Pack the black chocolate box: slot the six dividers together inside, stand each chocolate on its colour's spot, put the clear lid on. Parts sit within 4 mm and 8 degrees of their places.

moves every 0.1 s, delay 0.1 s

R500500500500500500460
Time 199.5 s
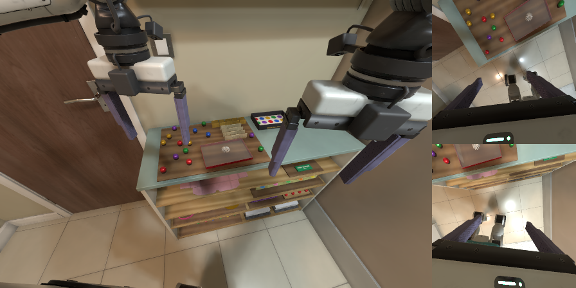C544 R545561292500600500599500486128e613507263 L465559318500600500599500487128e396505290 E507544

R504501501500501500460 L496502498
R510502503500503500460 L489504495
R520504507500506500460 L477509490
R532507511500510500460 L464513484
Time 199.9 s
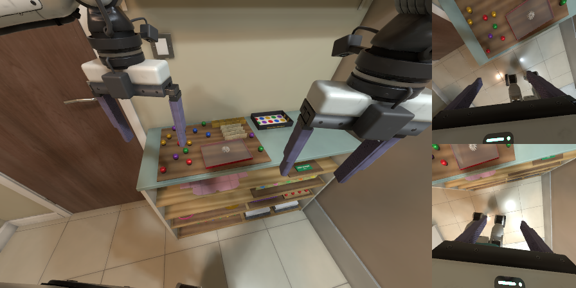C544 R550562294500600500598500482078e616509261 L459561316500600500599500487128e391507287 E507544

R540509513500512500460 L456516481
R543509513500513500460 L454517479
R544509514500514499477e516511479 L454517479
R545510514500514499500e513509481 L454517480
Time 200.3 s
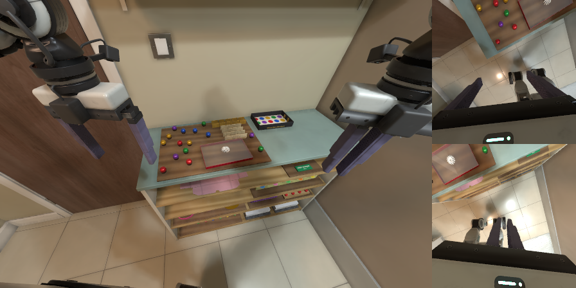C544 R569566300499600500593500463014e624515252 L439569308501600500599499487128e374518273 E507544

R543509514500513499500 L453517479
R541509514500512499500 L453517479
R533507511501510499500 L454517480
R523504507501507499500 L455516481
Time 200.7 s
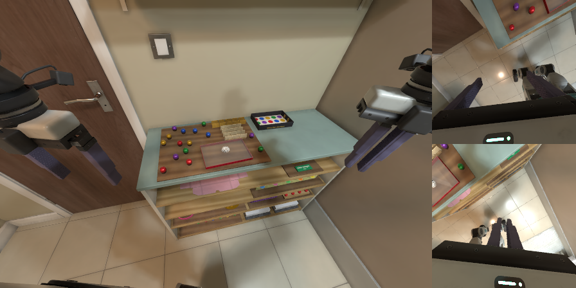C544 R586570305500600500584500446014e628520245 L419577299501600500599499487128e363532253 E507544

R512502504500504499500 L463513483
L475509489
L486505495
R500500500
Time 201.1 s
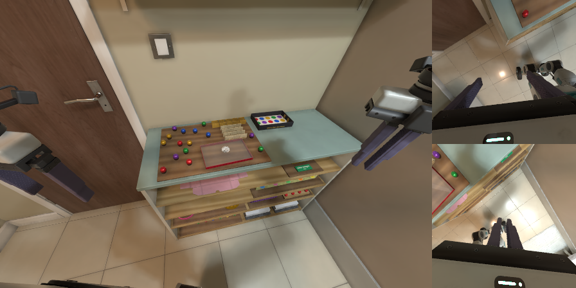C544 R589571306500600499582500443014e629520245 L407581293501600500599499487128e361540240 E507544

hold
hold
hold
B504500497
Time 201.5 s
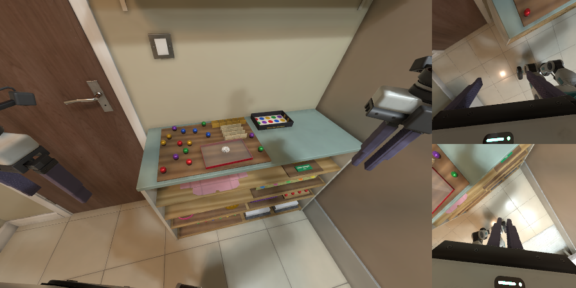C544 R589570306500600500582499443014e629520245 L407581293500600500599500487128e361540240 E507544

B514500490
B528500480
R501502502 B542499470
B552498463
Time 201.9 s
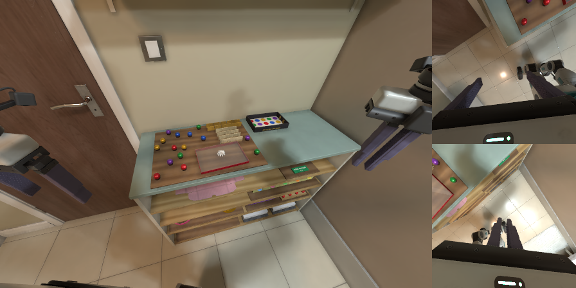C544 R590570306501600500582500443014e629520245 L407581294500600500599500487128e361540240 E507543

B558498459
B560498458
R501500500 B558498459
B553498462
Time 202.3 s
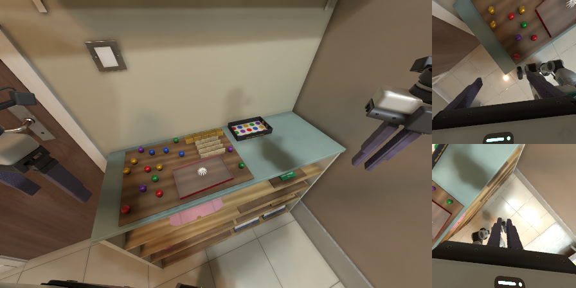C544 R590571306500600500582500443014e629520244 L407581293500600500599500487128e361540240 E507544

B545498467
B534499475
R499499499 B521499485
R498499499
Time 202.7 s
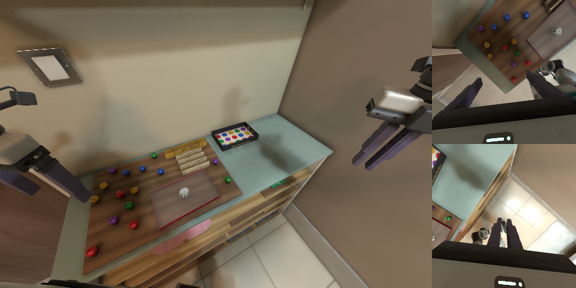C544 R590571306500600499582500443014e629520244 L407581293500600499599500487128e361540239 E507544

B500500505
B499500514
B500500523
R500500502 L500500500 B500500532
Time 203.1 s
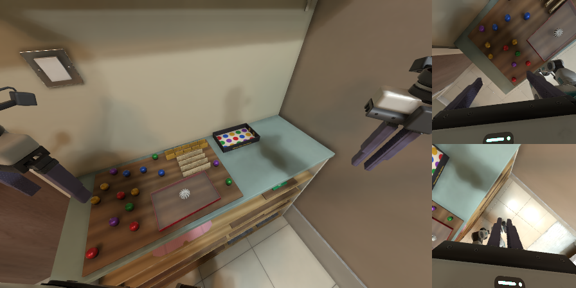C544 R589571306500600500582500443014e629520245 L407581293500600500599500487128e361540240 E507544

L499500499 B500500541
B500500549
R499500500 B501500556
L500500500 B501500562
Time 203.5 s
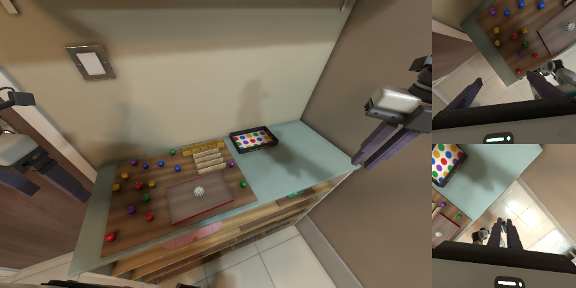C544 R589570306500600500582500443014e629520245 L406581293500600500599500487128e361540240 E507544

B500500567
R500500500 B500500572
L500500499 B500500575
B500500578
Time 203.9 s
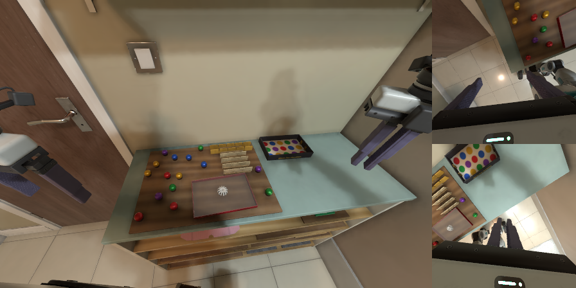C544 R589571307500600499582499443014e629520245 L406581293500600500599500487128e361540239 E507544

B500500579
R499500500 B500500580
B500500579
B500500577
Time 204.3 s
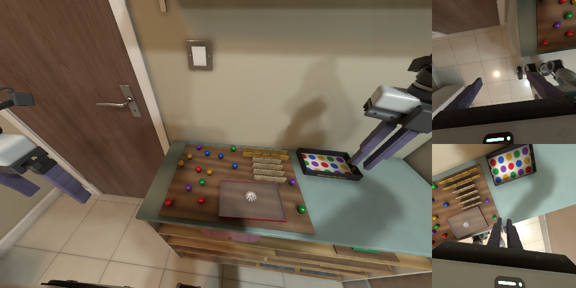C544 R589571307500600499582499443014e629520245 L406581293500600500599500487128e361540239 E507544

B500500574
B500500571
B500500566
B500500560
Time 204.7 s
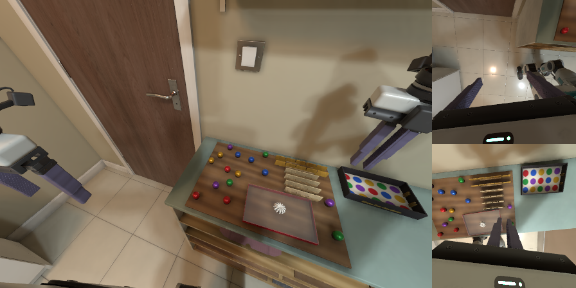C544 R589571307500600499582499443014e629520246 L407581293500600500599500487128e361540239 E507544

R501500500 B500500553
B500500545
B500500537
R501500499 B500500529
